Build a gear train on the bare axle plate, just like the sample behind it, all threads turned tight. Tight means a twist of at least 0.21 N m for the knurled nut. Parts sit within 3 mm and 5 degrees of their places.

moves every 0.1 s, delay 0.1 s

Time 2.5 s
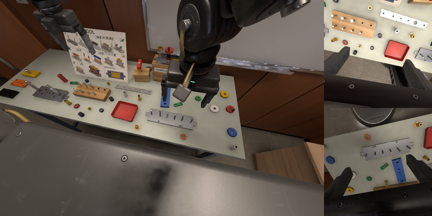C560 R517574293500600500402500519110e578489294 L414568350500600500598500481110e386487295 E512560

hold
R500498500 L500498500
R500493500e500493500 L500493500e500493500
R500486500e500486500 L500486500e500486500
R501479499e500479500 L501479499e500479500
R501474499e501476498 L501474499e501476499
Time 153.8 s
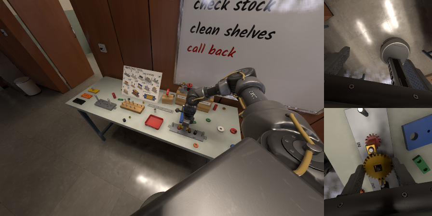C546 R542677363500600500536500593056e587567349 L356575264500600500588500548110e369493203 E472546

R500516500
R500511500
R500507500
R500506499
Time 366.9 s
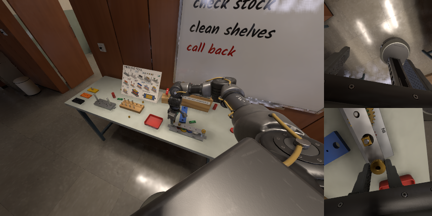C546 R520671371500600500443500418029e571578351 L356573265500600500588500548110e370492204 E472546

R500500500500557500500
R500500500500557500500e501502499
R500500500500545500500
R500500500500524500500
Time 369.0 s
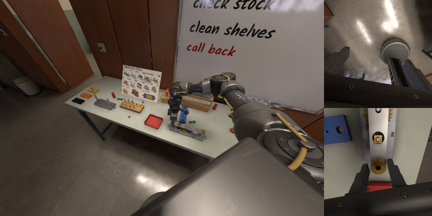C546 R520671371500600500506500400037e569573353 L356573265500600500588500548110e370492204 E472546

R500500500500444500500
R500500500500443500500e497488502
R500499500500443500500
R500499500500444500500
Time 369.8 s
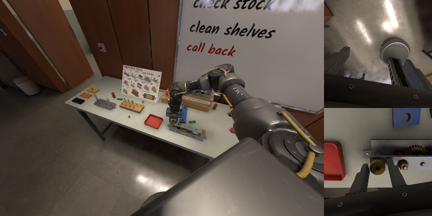C546 R520671371500600500600500496037e566566354 L356573265500600500588500548110e370492204 E472546

R501500500500444500500e498497501
R500500500500443501500
R501500499500443500500e501500500
R500499500500443500500
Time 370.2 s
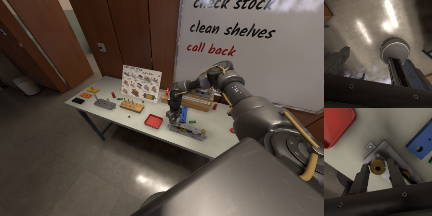C546 R520671371500600500573500568037e565563355 L356573265500600500588500548110e370492204 E472546

R500500500500443500500e500501500
R500500500500443500500
R500500499500443500500e504504499
R500499500500442500500
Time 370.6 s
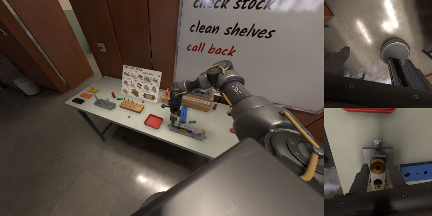C546 R520671371500600500504500600037e564562355 L356573265500600500588500548110e370492204 E472546

R501500500500443500500e501502500
R501500500500443500500
R500500500500455500500
R499500500500475500500
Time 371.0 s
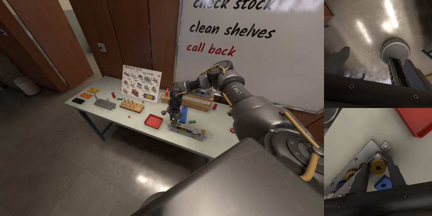C546 R520671371500600500432500574037e564563355 L356573265500600500588500548110e370492204 E472546

hold
R500500500
hold
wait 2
R500500500500500500482
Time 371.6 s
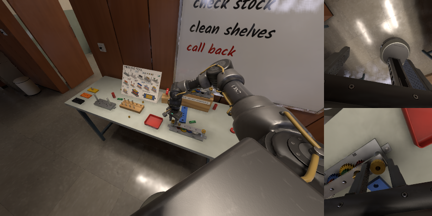C546 R520671371500600500424500565037e564561355 L356573265500600500588500548110e370492204 E472546

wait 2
R500500500
hold
R500501500
R500501500500512500500
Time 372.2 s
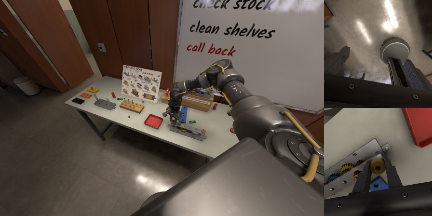C546 R520671371500600500424500565028e564561355 L356573265500600500588500548110e370492204 E472546

R500501500500533500500
R500501500500550500500
R500501500500556500500
R500501500500557500500
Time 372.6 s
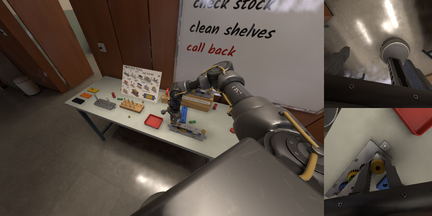C546 R520671371500600500452500588028e565564355 L356573265500600500588500548110e370492204 E472546

R500501500500558500500
R500501500500558500500
R500501500500558500500
R500501500500557500500
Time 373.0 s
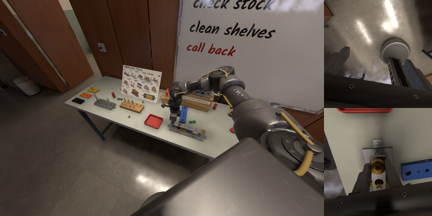C546 R520671371500600500529500596028e568568354 L356573265500600500588500548110e370492204 E472546

R500501500500557500500
R500501500500558500500
R500501500501558500500
R500501500501557500500
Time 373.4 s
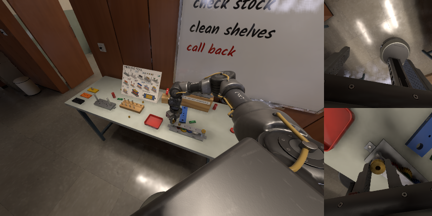C546 R520671371500600500588500547028e569573353 L356573265500600500588500548110e370492204 E472546

R500501500500557500500e502507498
R500501500500557500500
R500501500500558500500
R500500500500557500500
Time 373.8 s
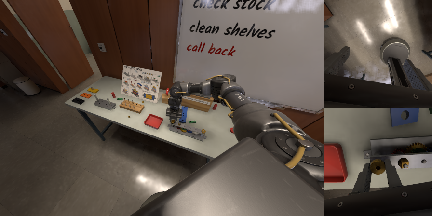C546 R520671371500600500596500471028e570576352 L356573265500600500588500548110e370492204 E472546

R500500500500557500500e502505498
R501500500500557500500e500500500
R501500500500557500500
R501500500500557500500e501499500
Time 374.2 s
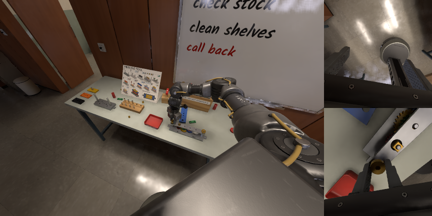C546 R520671371500600500547500412028e571579351 L356573265500600500588500548110e370492204 E472546

R501500500500557500500
R501500500500557500500e501498500
R501500500500557500500e499498501
R501500500500557500500
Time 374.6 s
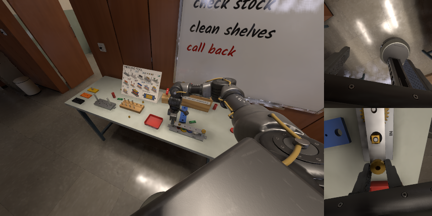C546 R520671371500600500470500404028e571579351 L356573265500600500588500548110e370492204 E472546

R500500500500557500500e500500500
R501500500500557500500e500499500
R500500500500557500500
R500500500500545500500
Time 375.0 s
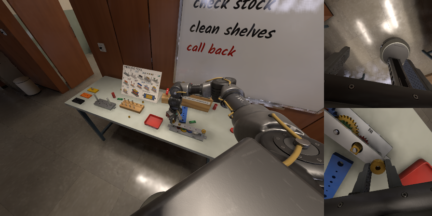C546 R520671371500600500411500454028e571579351 L356573265500600500588500548110e370492204 E472546

R500500500500524500500
R500500500500508500500
hold
hold
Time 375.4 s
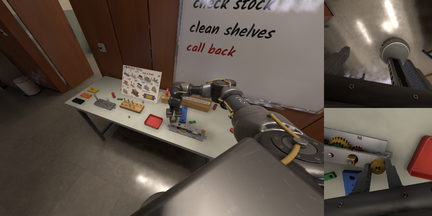C546 R520671372500600500400500493028e571580350 L356573265500600500588500548110e370492204 E472546

R500500500500500500510
R500500500500500500509
hold
hold
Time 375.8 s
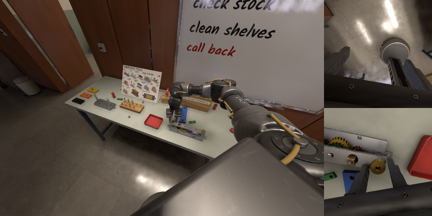C546 R520672372500600500400500494037e571580350 L356573265500600500588500548110e370492204 E472546

R500500499500496500500
R500500499500478500500
R501500500500458500500e499491503
R500499500500446500500
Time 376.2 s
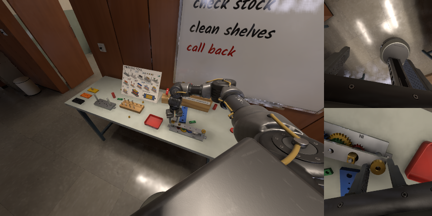C546 R520672371500600500403500475037e571580350 L356573265500600500588500548110e370492204 E472546

R500499500501443500500
R500500500500443500500
R501500500500443500500
R500500500500443500500e496489503
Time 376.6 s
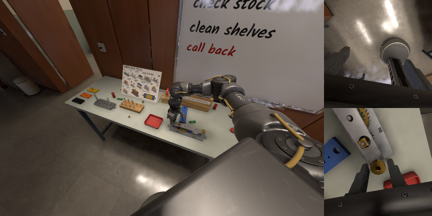C546 R520671371500600500449500414037e571576352 L356573265500600500588500548110e370492204 E472546

R500499500500443500500
R499499500500443500500
R499500500500444500500
R500500500500443500500
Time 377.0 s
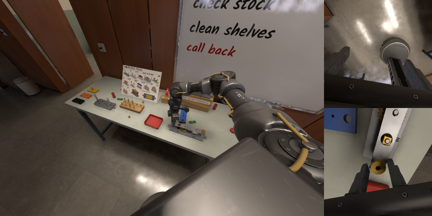C546 R520671371500600500525500403037e569572353 L356573265500600500588500548110e370492204 E472546

R501500500500443500500e495488503
R500500499500443500500
R500500500501443500500
R500499500500443500500
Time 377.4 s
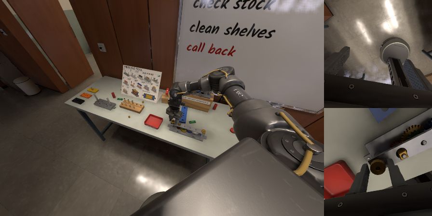C546 R520671371500600500586500450037e567568354 L356573265500600500588500548110e370492204 E472546

R500499500500443500500
R500500500500444500500e494489502
R500500500500443500500
R500500500500443500500e496493501
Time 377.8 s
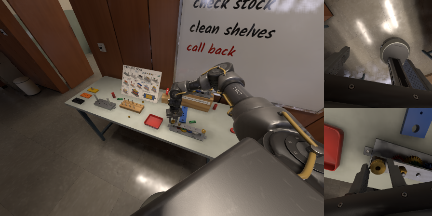C546 R520671371500600500597500525037e565564354 L356573265500600500588500548110e370492204 E472546

R500499500500443500500e500498500
R500500500500443500500e503501499
R500500500500443500500
R501500500500443500500e500499500
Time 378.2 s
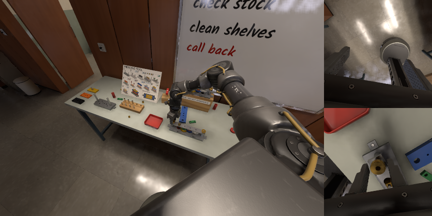C546 R520671372500600500551500586037e565563355 L356573265500600500588500548110e370492204 E472546

R500499500500442500500e500500500
R500500500500443500500e503502499
R500500500500443500500
R501500499500443500500e501500500
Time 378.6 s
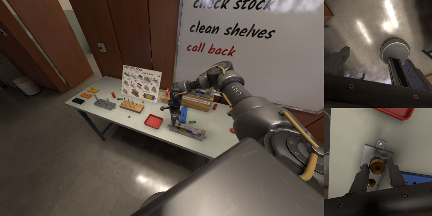C546 R520671372500600500474500597037e565563355 L356573265500600500588500548110e370492204 E472546

R500500500500447500500
R500500500500465500500
R500500500500485500500
hold
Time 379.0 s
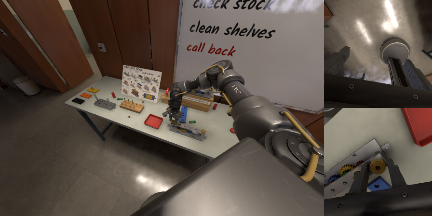C546 R520671371500600500424500564037e564562355 L356573265500600500588500548110e370492204 E472546

R500500500
hold
R500500500500501500482
hold
R500500500500500500500
hold
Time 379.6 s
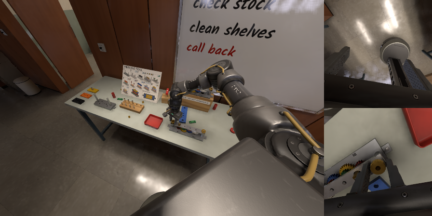C546 R520671371500600500424500565030e564562355 L356573265500600500588500548110e370492204 E472546

hold
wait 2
R500500500
R500500500500512500500
R500500500500533500500
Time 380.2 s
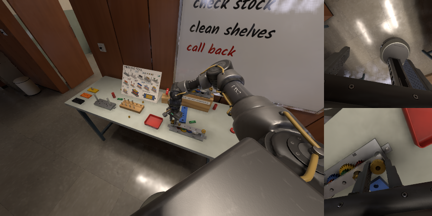C546 R520671372500600500427500568029e564562355 L356573265500600500588500548110e370492204 E472546

R500500500500550500500
R500500500500555500500
R500500500500557500500
R500500500500557500500
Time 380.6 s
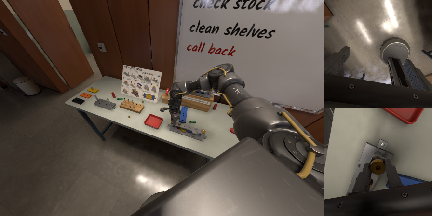C546 R520671371500600500490500600029e567567354 L356573265500600500588500548110e370492204 E472546

R500500500500557500500
R500500500500557500500
R500500500500557500500
R500500500500557500500
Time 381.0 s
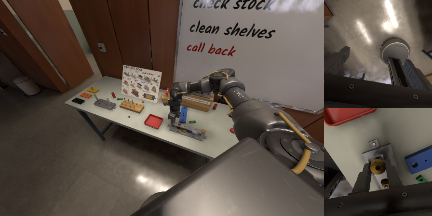C546 R520672371500600500555500583029e568570353 L356573265500600500588500548110e370492204 E472546

R500500500500558500500e503508498
R500500500500558500500
R500500500500557500500
R500500500500557500500
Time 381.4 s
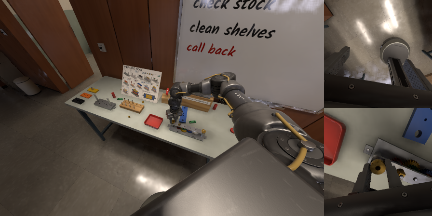C546 R520672371500600500598500519029e570574352 L356573265500600500588500548110e370492204 E472546

R500500500500557500500
R500500500500557500500
R500500500500557500500e502506498
R500500500500557500500e501502499
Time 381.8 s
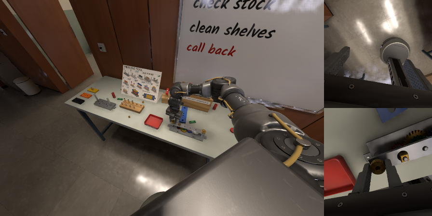C546 R520672371500600500583500444029e571578351 L356573265500600500588500548110e370492204 E472546

R501500500500557500500e501499500
R501500500500557500500
R501500500500557500500e501500500
R501500500500557500500
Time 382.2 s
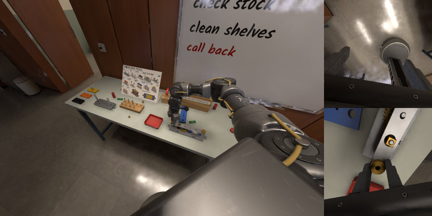C546 R520672371500600500519500402029e571579351 L356573265500600500588500548110e370492204 E472546

R501500500500557500500e501498500
R501500500500558500500e499497501
R501500500500557500500
R501500500500556500500e500500500
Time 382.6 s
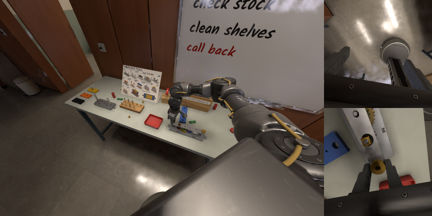C546 R520672372500600500443500418029e571579351 L356573265500600500588500548110e370492204 E472546

R501500500500556500500
R501500500500558500500e500502500
R501500500500546500500
R500500499500524500500
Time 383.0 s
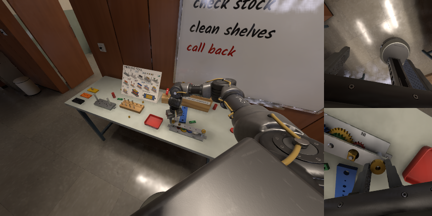C546 R520672372500600500402500481029e571579351 L356573265500600500588500548110e370492204 E472546

R500499499500507500500
hold
hold
R500499499500500500510
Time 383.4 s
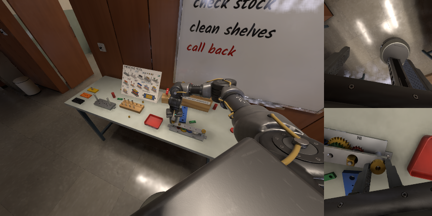C546 R520671371500600500400500493029e572580350 L356573265500600500588500548110e370492203 E472546

R500499499500500500508
hold
R500500500
R500500501500496500500
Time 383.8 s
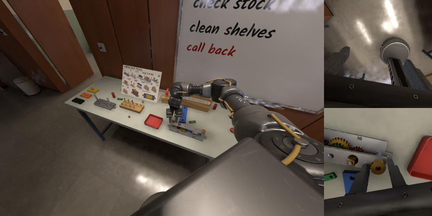C546 R520671371500600500400500494037e572580351 L356573265500600500588500548110e370492204 E472546

R500500501500478500500
R500500500500458500500
R500500499500446500500
R500500500500444500500e497489503
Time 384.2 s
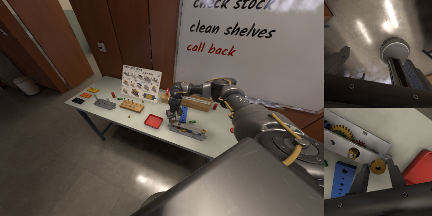C546 R520671371500600500410500457037e571579351 L356573265500600500588500548110e370492204 E472546

R500500500500443500500
R500499500500443500500
R500500499500443500500
R500499500501443500500
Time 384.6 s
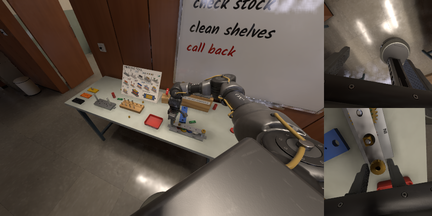C546 R520672371500600500476500403037e570575352 L356573265500600500588500548110e370492204 E472546

R501500500501443500500e497489503
R500500500500443500500
R500500500500443500500
R500499500500443500500
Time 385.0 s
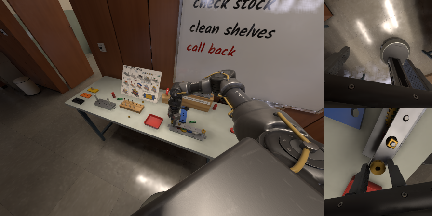C546 R520672371500600500543500410037e569571353 L356573265500600500588500548110e370492204 E472546

R500500500500443499500
R500499500500443500500e493488503
R500500500500443500500
R500499500500443500500
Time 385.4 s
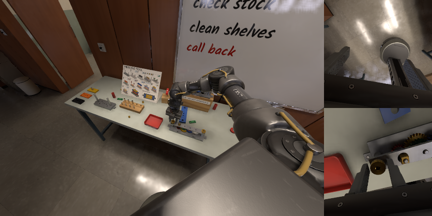C546 R520672371500600500597500476037e566567354 L356573265500600500588500548110e370492204 E472546

R500500500500443500500
R500500500500444500500
R501500500500444500500
R500499500500443500500e499495500
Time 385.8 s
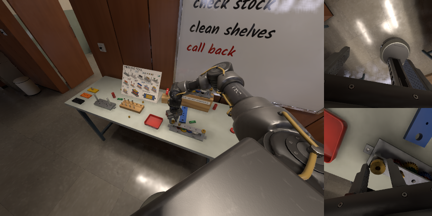C546 R520672371500600500590500544037e565564354 L356573265500600500588500548110e370492204 E472546

R500500499500443500500e503501499
R500500499500443500500
R500500500500444500500e500500500
R500499501500443500500e500499500
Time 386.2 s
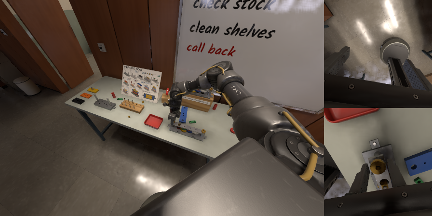C546 R520672371501600500532500595037e564563355 L356573265500600500588500548110e370492204 E472546

R500500500500443500500e501502500
R500500500500443500500
R500500499500443500500e501502500
R500499500500447500500
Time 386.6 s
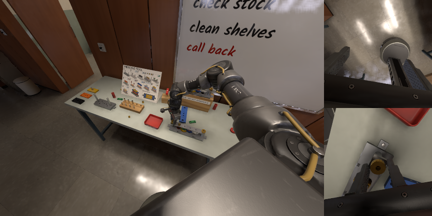C546 R520671371500600500455500589037e564563355 L356573265500600500588500548110e370492204 E472546

R501500500500466500500
R500500500500485500500
hold
hold
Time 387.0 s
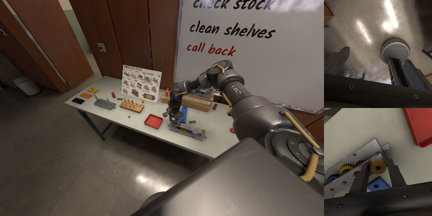C546 R520672371500600500423500564037e564562355 L356573265500600500588500548110e370492204 E472546

hold
R500500500500500500482
hold
hold
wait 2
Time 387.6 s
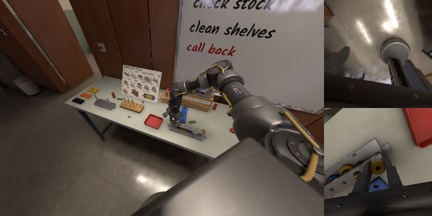C546 R520672371500600500423500564029e564562355 L356573265500600500588500548110e370492204 E472546

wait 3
R500501500500512500500
R500501500500533500500
R500501500500550500500
R500501500500556500500
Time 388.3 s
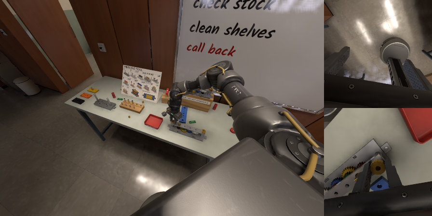C546 R520672371500600500437500578028e565563355 L356573265500600500588500548110e370492204 E472546

R500501500500557501500
R500501500500557501500
R500501500500557500500
R500501500500557500500
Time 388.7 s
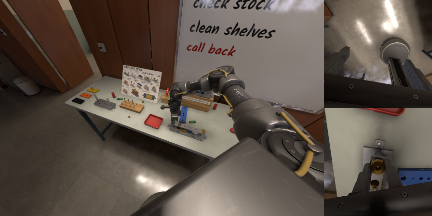C546 R520672371500600500510500600028e567568354 L356573265500600500588500548110e370492204 E472546

R500501500500557500500
R500501500500558500500e503508498
R500501500500558500500
R500501500500558500500
